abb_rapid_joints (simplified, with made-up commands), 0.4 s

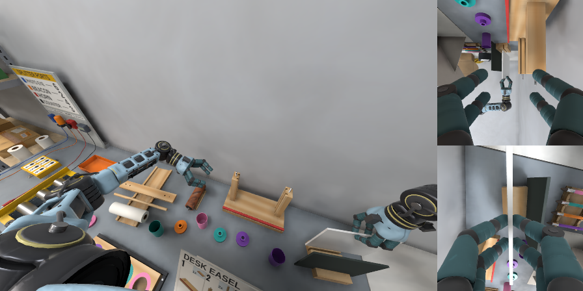R joints 89 71 -104 105 -94 75 23, 450 -342 247, 1 0 -100, -98 -20 -1, 0, tips 19 -7 130, 19 8 131, -19 8 131, -19 -7 131. L joints 30 55 -41 75 -51 76 -9, 473 230 238, 1 -91 -42, 100 1 1, 58, tips 18 37 131, 19 -37 131, -19 -37 131, -19 37 131. Torso joints 823. Base. Head 22 41. Camera 132 30 771, 70 28 -66, 37 -93 0
T_ROB_R: MoveAbsJ [89.4,71.0,-103.9,104.8,-94.1,75.4,22.9], v10, fine, tool0;
T_ROB_R: g_MoveTo 0.0;
T_ROB_R: Set_thumb [19.0,-7.2,130.2];
T_ROB_R: Set_index [18.6,8.0,130.8];
T_ROB_R: Set_middle [-18.6,8.3,130.9];
T_ROB_R: Set_ring [-18.6,-7.1,131.0];
T_ROB_L: MoveAbsJ [29.6,55.0,-40.9,74.8,-50.9,76.2,-8.7], v10, fine, tool0;
T_ROB_L: g_MoveTo 58.1;
T_ROB_L: Set_thumb [18.5,37.2,131.2];
T_ROB_L: Set_index [18.6,-37.1,130.8];
T_ROB_L: Set_middle [-18.6,-36.8,130.8];
T_ROB_L: Set_ring [-18.6,37.1,130.9];
Set_torso [823.0];
Set_base [0.0,0.0,0.0];
Set_head [21.5,41.4];

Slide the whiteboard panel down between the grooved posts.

T_ROB_R: MoveAbsJ [99.0,63.3,-96.3,105.4,-85.9,90.0,32.1], v300, fine, tool0;
T_ROB_R: Set_thumb [18.9,17.4,114.6];
T_ROB_R: Set_index [18.6,-28.0,103.0];
T_ROB_R: Set_middle [-18.6,-28.2,102.9];
T_ROB_R: Set_ring [-18.6,28.8,103.2];
T_ROB_L: MoveAbsJ [29.7,54.8,-41.0,74.6,-50.9,76.2,-8.8], v10, fine, tool0;
T_ROB_L: Set_thumb [18.5,36.7,131.1];
T_ROB_L: Set_index [18.6,-37.4,130.8];
T_ROB_L: Set_middle [-18.6,-37.2,130.8];
T_ROB_L: Set_ring [-18.6,37.4,131.0];
Set_base [-0.2,0.3,0.0];
